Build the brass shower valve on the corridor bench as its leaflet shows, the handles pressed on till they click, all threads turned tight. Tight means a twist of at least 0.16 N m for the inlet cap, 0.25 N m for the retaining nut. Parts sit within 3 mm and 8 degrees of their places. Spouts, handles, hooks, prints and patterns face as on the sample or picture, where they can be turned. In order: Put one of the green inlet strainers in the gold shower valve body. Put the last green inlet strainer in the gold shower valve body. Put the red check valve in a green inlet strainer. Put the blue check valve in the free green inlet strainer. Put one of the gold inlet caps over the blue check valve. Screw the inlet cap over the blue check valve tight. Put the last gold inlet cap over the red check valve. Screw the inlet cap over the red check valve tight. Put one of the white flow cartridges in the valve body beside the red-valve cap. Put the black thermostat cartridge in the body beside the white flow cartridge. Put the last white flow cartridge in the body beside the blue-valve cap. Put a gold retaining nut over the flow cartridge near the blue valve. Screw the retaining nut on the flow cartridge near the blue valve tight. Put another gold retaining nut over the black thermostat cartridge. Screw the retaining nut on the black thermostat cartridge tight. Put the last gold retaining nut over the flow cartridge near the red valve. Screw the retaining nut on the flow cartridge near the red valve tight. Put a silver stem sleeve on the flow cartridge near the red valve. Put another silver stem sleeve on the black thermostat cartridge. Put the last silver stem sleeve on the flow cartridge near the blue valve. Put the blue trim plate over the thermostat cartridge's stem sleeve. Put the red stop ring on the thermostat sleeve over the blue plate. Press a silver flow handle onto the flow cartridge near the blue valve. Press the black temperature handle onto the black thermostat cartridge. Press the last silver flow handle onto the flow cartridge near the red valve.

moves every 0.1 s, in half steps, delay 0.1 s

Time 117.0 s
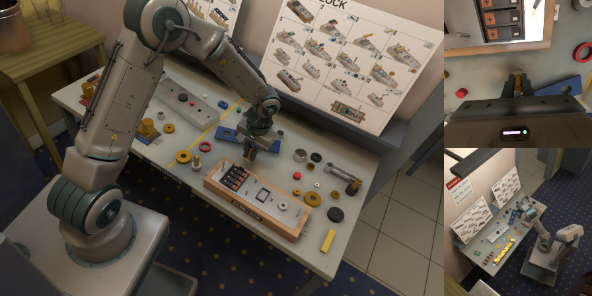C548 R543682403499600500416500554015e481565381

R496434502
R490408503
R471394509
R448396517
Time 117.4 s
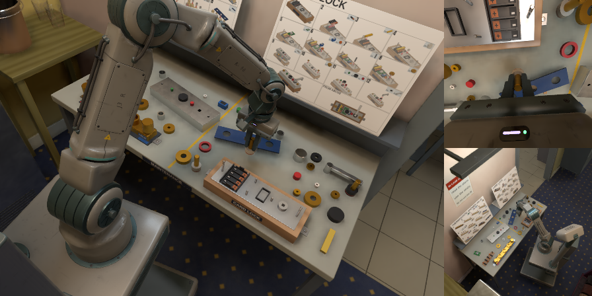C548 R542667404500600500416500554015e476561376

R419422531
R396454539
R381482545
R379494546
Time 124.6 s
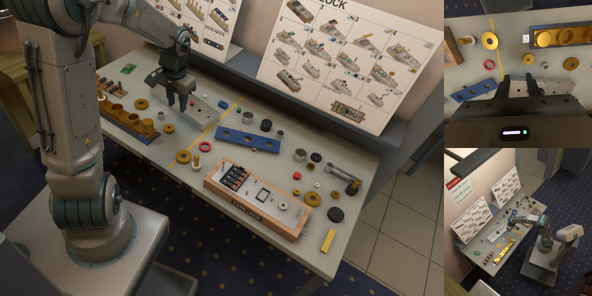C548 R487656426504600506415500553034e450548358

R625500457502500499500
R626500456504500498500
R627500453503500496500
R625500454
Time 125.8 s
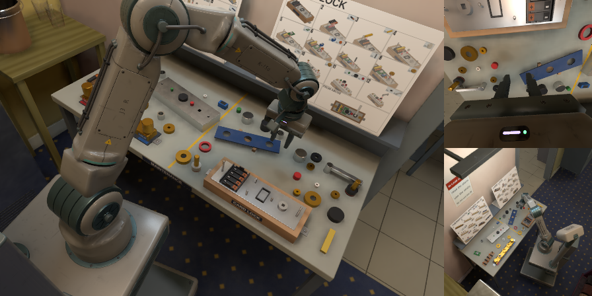C548 R565657398506599511416499554034e482560370

R625500454504500498500
R626500456
R625500454503500496500
R625502457
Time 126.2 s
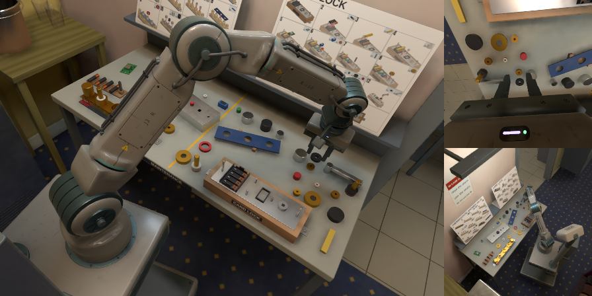C548 R590656389507599513416499553034e501570371

R624506455503502496500
R618520462
R604536470504500498500
R570550487
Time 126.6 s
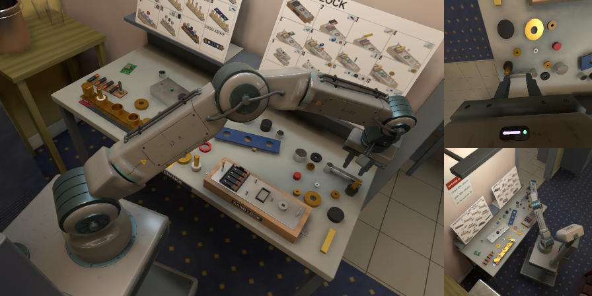C548 R615659380508599514416499554034e521588365

R537548496
R510528506
R503510505
R501502502
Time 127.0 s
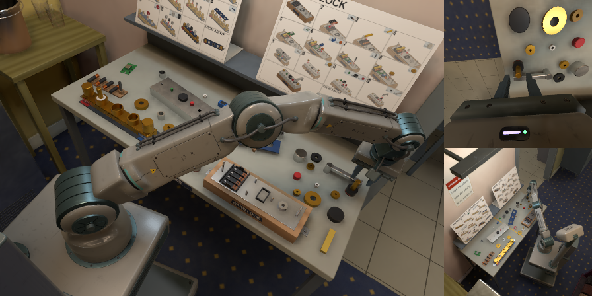C548 R622667379508599515416499554034e530601361

hold
hold
hold
R500508500
R501518502
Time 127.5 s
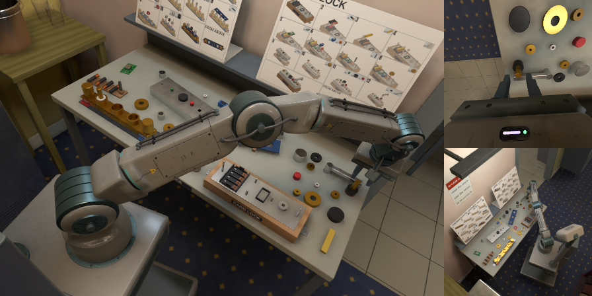C548 R623667379509599515416499554034e530601361

R502532504
R504542507
R504548507e503524514
R504548507
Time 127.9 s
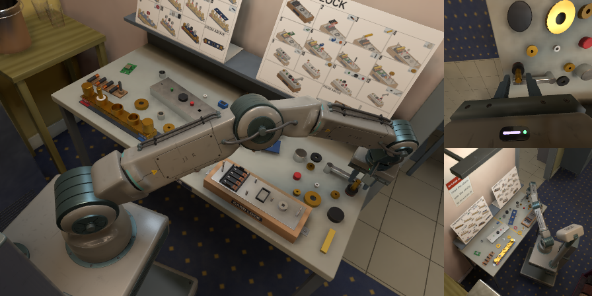C548 R623674380509599515416499554034e531603362

R503536505
R502524504
R501510502
hold
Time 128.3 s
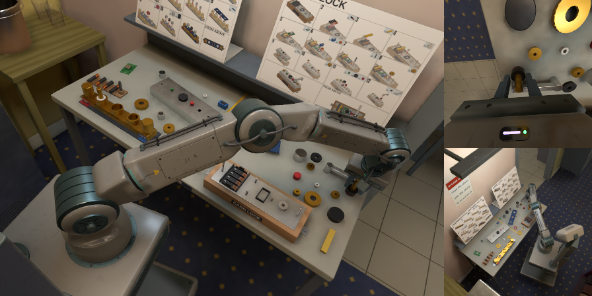C548 R624681381509599515416499554034e532607363

hold
R500500500500500500466
hold
hold
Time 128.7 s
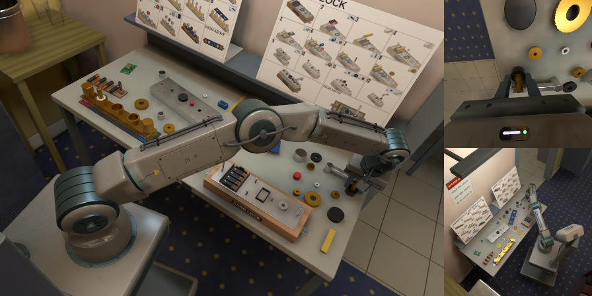C548 R624682381509599515416499554017e532608364

hold
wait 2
R499484498
R495464496
R488428491
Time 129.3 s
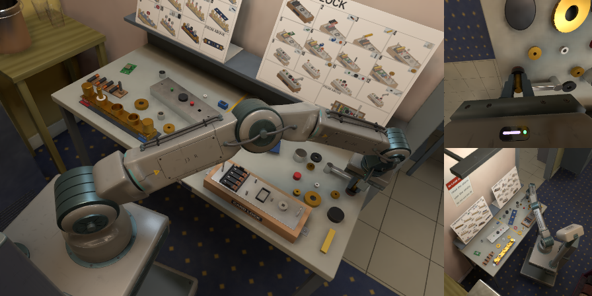C548 R624680381509599515416499554015e532607363

R478404489
R459388495
R431396504
R403424519
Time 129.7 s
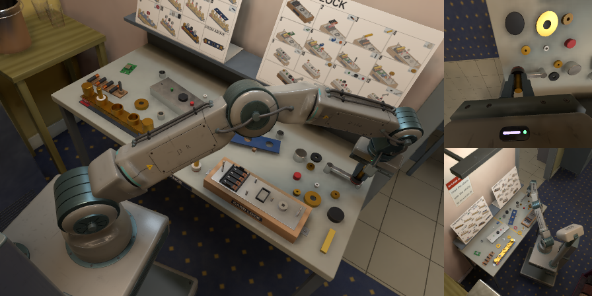C548 R618661379509598515416499554015e527595363

R381458533
R373486543e391408530
R369496544
R371500544
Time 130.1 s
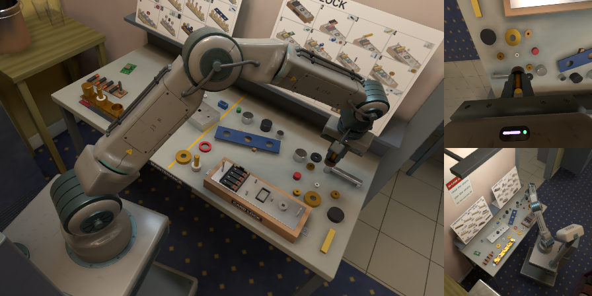C548 R593653386509598515416500554015e507573368

R370500542
R371500544
R371500544
R371500544
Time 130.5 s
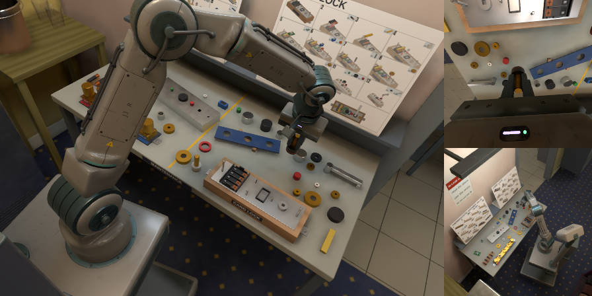C548 R567653395509598515416500554015e486560368

R371500544
R371498544
R372498545
R372500545
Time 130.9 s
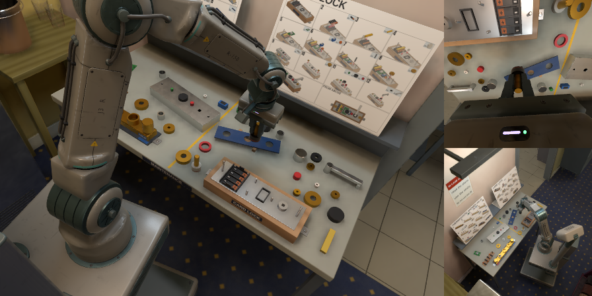C548 R540653404509599515416500554015e469552361

R371500544
R371500544
R371500544
R372500545
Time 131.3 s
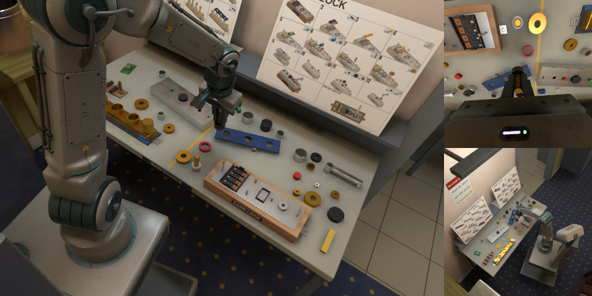C548 R514653413509599514416500554015e458547352

R371500544
R371498544500500500500
R371498544
R371500544
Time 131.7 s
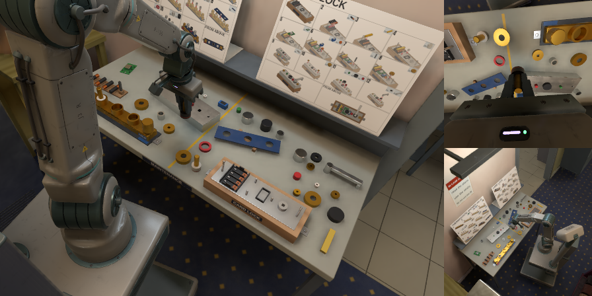C548 R487653422510598514415501553015e452546347

R371500544
R371500544
R371500544
R372504545e462510535
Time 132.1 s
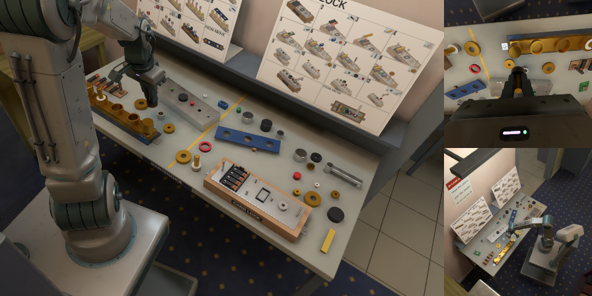C548 R461653431510598514415501553015e448546349

R375510543
R386534538
R410558531
R444568519
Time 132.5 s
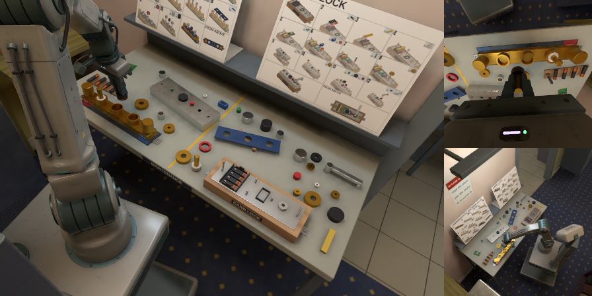C548 R436657439510599514416501553015e440549357

R477560508
R498534501
R503512501
R500502500
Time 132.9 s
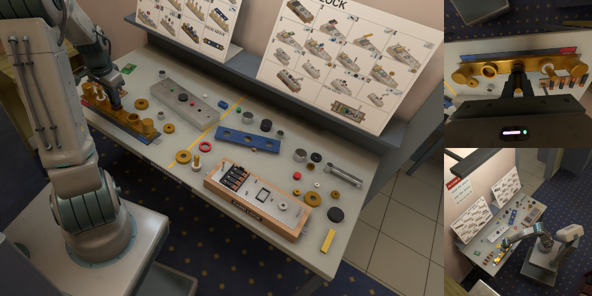C548 R431667441510599514415500553015e434552366

hold
hold
hold
R502504499
R502512499
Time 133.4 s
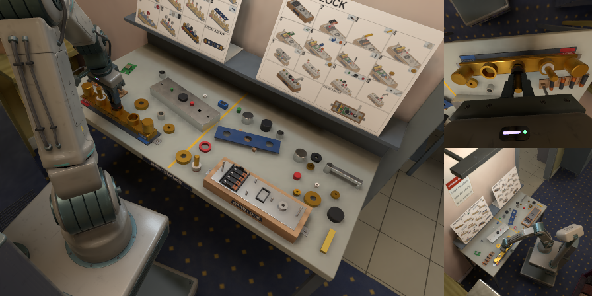C548 R431668441509599514415500553015e434552366

R500516500
R500518500
R500518500
R500524500
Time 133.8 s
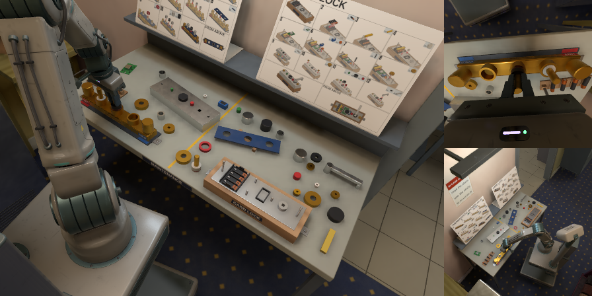C548 R431670441509598515415500553015e434553367

R500530500
R500534500
R500536500
R500534500
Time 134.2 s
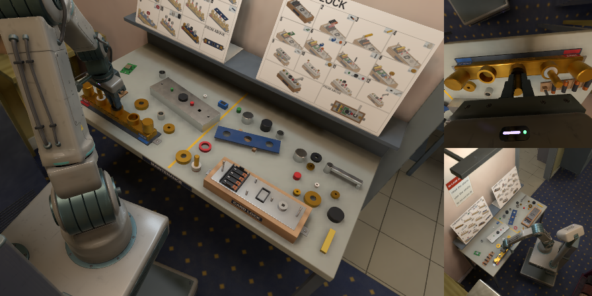C548 R431673441510598515416500554015e433554369

R500530500
hold
hold
R500510500
R500500500500500500500
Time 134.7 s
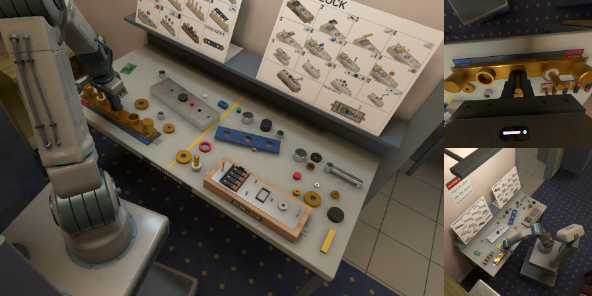C548 R431674441509598515416500554015e432554370

R500496500
R500494500
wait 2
R500496500
R500498500500500500519
R500500500
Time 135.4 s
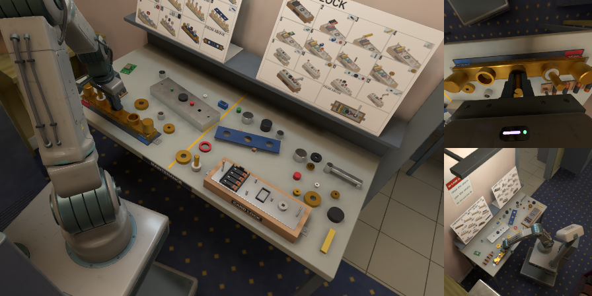C548 R431674441509598515416500554015e433554370

hold
hold
hold
hold
R500488500
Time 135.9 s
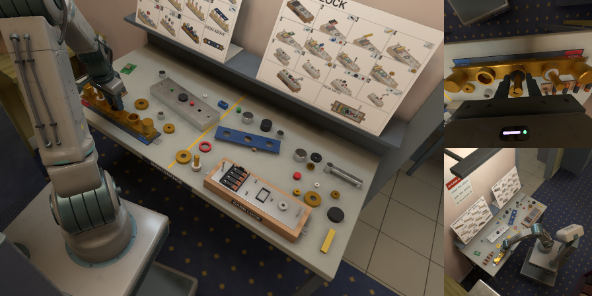C548 R431674441509598515416500554034e433554370

R500470500
R500440500
R507422496
R538428474498500501500
